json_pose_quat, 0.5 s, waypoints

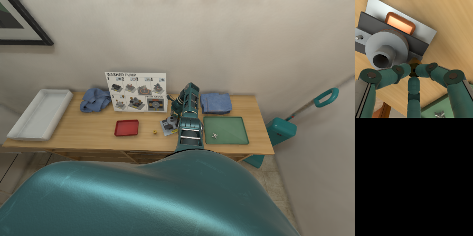R 515 209 119, 0 0 -100, 66 -75 0, 11, tips 0 -14 152, 10 6 152, -13 7 153. Base. Camera 88 26 885, 46 21 -86, 41 -91 0
{"arm": {"position": [0.515, 0.209, 0.119], "rotation": [0.001, 0.936, 0.352, 0.001], "gripper": 0.011, "thumb": [0.000, -0.014, 0.152], "index": [0.010, 0.006, 0.152], "middle": [-0.013, 0.007, 0.153]}, "base": [0.000, 0.000, 0.000]}

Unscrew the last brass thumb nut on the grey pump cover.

{"arm": {"position": [0.514, 0.209, 0.129], "rotation": [0.004, 0.998, 0.057, -0.001], "gripper": 0.041, "thumb": [0.000, -0.029, 0.152], "index": [0.025, 0.014, 0.152], "middle": [-0.024, 0.014, 0.152]}}
